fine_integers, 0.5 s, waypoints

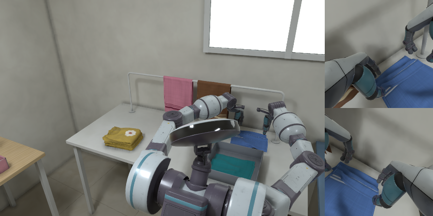R 1044 -151 899, -4 11 -99, 100 5 -3, 45, tips 22 25 154, 30 90 155, 6 90 155. L 1052 32 896, -5 -11 -99, -99 14 4, 44, tips 21 -26 154, 30 -90 155, 6 -90 155. Base. Camera -554 -242 1816, 78 43 -44, 46 -88 -4
104378,-15144,89915,-20985,-21937,-830,4484,2173,2520,15351,2974,9046,15487,551,9040,15456,105222,3190,89596,19857,-22914,695,4440,2123,-2566,15375,2975,-9047,15464,551,-9044,15495,0,0,0

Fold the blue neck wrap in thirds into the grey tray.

96620,-15527,90911,-20104,-23001,-538,4517,2188,2511,15353,2968,9080,15479,554,9080,15413,96805,2860,90593,19742,-23200,441,4465,2119,-2578,15376,2984,-9052,15503,556,-8990,15487,-5,11,0
